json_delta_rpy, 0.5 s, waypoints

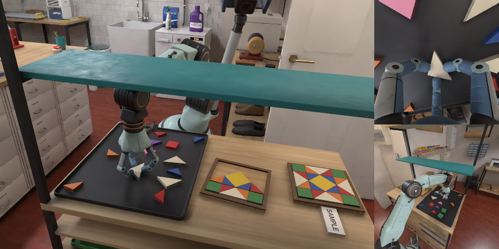R 199 -559 12, 0 0 -100, 94 -35 0, 29, tips 0 -22 133, 20 11 133, -20 11 133. Base. Camera 776 -973 547, -59 66 -47, 73 69 4

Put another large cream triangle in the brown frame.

{"arm": {"position": {"x": 1.0, "y": 1.2, "z": 20.1}, "grip": 0.09, "thumb": {"thumb_x": 0.0, "thumb_y": 3.2, "thumb_z": -3.1}, "index": {"index_x": -6.3, "index_y": -3.6, "index_z": -3.9}, "middle": {"middle_x": 6.7, "middle_y": -3.8, "middle_z": -3.7}}, "base": {"forward": 0.0, "left": 0.2, "turn_left": 0.0}}
